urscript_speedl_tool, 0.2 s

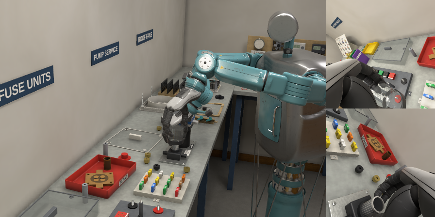R 74 620 1431, -1 100 2, -96 -1 -29, 29, tips 15 25 124, 24 70 125, 6 68 125. L 58 447 1126, 0 100 0, 74 0 67, 41, tips 15 -19 125, 24 -74 125, 6 -75 126. Base. Camera 699, 1 32 95, 100 -4 0

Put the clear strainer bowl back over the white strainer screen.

speedl(in_tool([0.000, 0.000, 0.000, 0.00, 0.00, 0.00]), a=5) # right
rq_move(159) # right
set_thumb([0.000, -0.005, 0.000]) # right
set_index([0.000, 0.005, 0.000]) # right
set_middle([0.000, 0.010, 0.000]) # right
speedl(in_tool([0.000, 0.000, 0.000, 0.00, 0.00, 0.00]), a=5) # left
rq_move(186) # left
set_thumb([0.000, 0.000, 0.000]) # left
set_index([0.000, 0.000, 0.000]) # left
set_middle([0.000, 0.000, 0.000]) # left
set_base([0.000, 0.000, 0.00])
